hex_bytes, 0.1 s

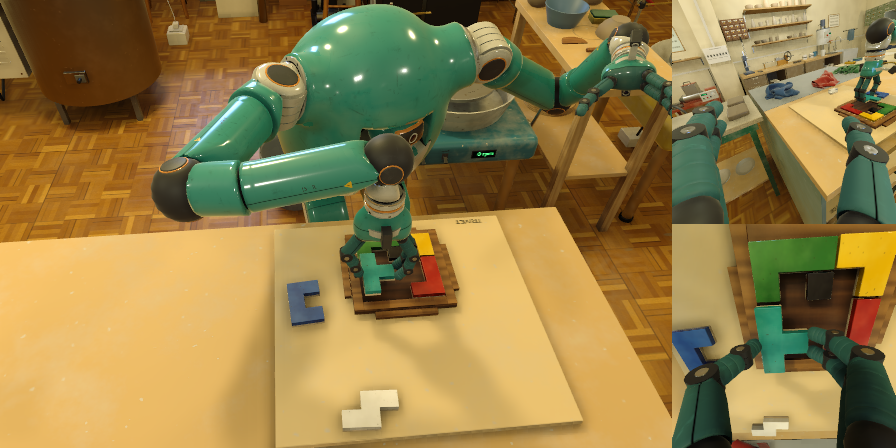R 68 686 566, 0 100 0, 100 0 9, 50, tips 0 -33 145, 12 33 146, -12 33 147. L 509 517 785, -34 7 -94, -91 23 35, 126, tips 0 75 145, 12 -74 147, -12 -74 147. Base. Camera 745, 0 71 70, 100 0 0

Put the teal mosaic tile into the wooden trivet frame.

8058098087F47FA802B8C800800800800800800800800800800800800800800800000800800800800800800800800800800800800
